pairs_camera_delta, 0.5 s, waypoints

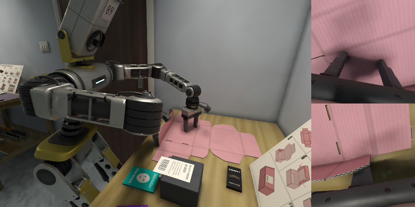R 6 174 720, 21 91 36, -34 42 -84, 0. L 194 134 858, 1 94 34, -79 21 -58, 70. Base. Camera 436, -1 -94 -34

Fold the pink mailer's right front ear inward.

R: position x=+73 y=-17 z=+22 rotation rx=+9.2 ry=-3.2 rz=+7.4 | L: position x=-2 y=+12 z=+6 rotation rx=+0.4 ry=+0.0 rz=+0.3 grip=+1 | base forward=+0 left=+0 turn_left=+0.0
